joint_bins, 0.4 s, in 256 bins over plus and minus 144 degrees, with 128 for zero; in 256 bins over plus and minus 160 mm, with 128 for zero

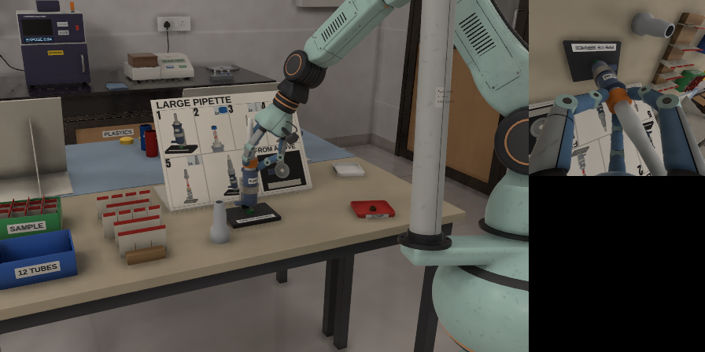R joints -51 26 104 22 22 -55, 300 495 153, 5 47 -88, 8 88 47, 33, tips 0 -22 146, 22 13 146, -22 14 147. Torso joints 220. Base. Camera -902 532 555, 94 -5 -35, -5 -100 1

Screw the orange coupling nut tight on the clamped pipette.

124 127 131 93 123 182 33 128 128 127 127 128 127 129 127 127 128 128 128 128
